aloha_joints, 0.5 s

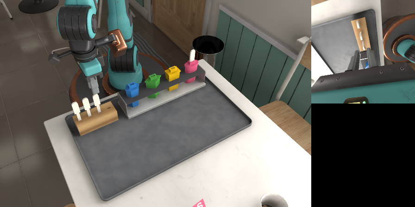R joints 38 -9 115 0 75 -123, 448 -304 168, 0 0 -100, -100 9 0, 22. Camera 1082 -497 770, -56 38 -73, 57 82 -2
[0.666, -0.161, 1.999, 0.000, 1.302, -2.142, 0.20]

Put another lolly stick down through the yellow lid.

[0.665, -0.147, 2.064, 0.000, 1.224, -2.141, 0.20]
